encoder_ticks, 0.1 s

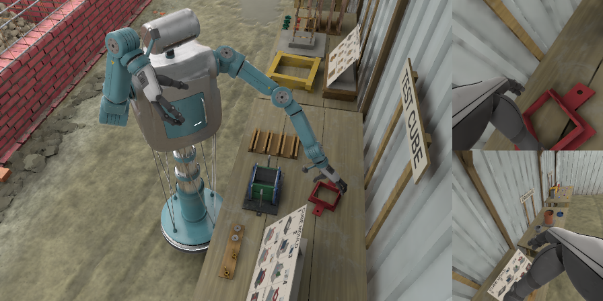R joints 110 11 -24 69 49 -115 88, 514 -115 811, 24 72 -65, 85 -48 -21, 96, tips 15 -12 123, 21 106 124, 4 106 125. L joints 66 39 -120 35 66 -20 68, 553 526 80, 0 6 -100, -85 -53 -3, 96, tips 15 22 117, 21 -116 118, 4 -117 119. Torso joints 490. Base. Camera 1245 -319 1421, -62 28 -73, 43 90 -2
3294,2176,1774,2836,2602,737,3050,96,15,-12,123,21,106,124,4,106,125,2799,2493,680,2450,2800,1824,2823,96,15,22,117,21,-116,118,4,-117,119,490,0,0,2048

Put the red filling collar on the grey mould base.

3294,2176,1775,2836,2602,737,3050,96,15,-12,123,21,106,124,4,106,125,2740,2437,733,2319,2941,1848,2650,96,15,23,117,21,-116,118,4,-117,119,490,0,0,2048
